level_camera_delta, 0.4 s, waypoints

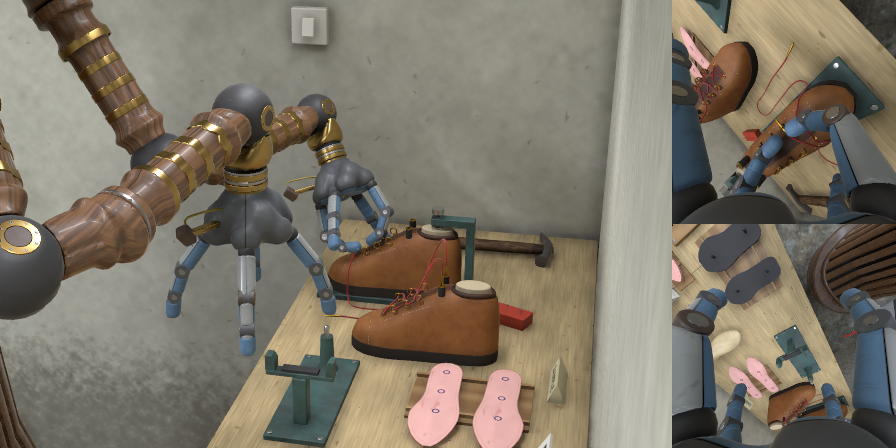R -127 716 1389, 0 100 0, -3 0 100, 195, tips 0 -110 179, 109 0 179, 0 109 179, -109 0 179. L 48 886 1958, 33 82 -47, -86 47 21, 13, tips 0 16 163, 144 0 160, 0 -17 163, -137 0 165. Base. Camera 1790, 0 39 92, 100 1 0

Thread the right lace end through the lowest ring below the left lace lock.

R500500500t500500500i500500500m500500500r500500500 L494491495517491496499t500500500i502500499m500500500r494500495 B500500500
